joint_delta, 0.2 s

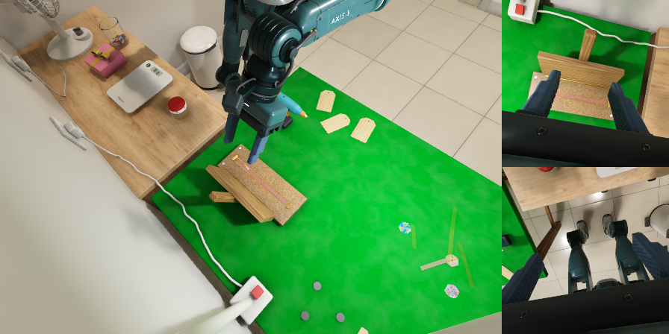R joints 98 13 -81 105 -79 99 -86, 352 19 355, 0 0 -100, 0 -100 0, 110. L joints 59 77 -56 88 78 -64 9, 535 501 269, 50 0 -86, -1 -100 0, 60. Torso joints 441. Camera 665 723 704, -23 -36 -90, -70 70 -10

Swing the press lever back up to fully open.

done
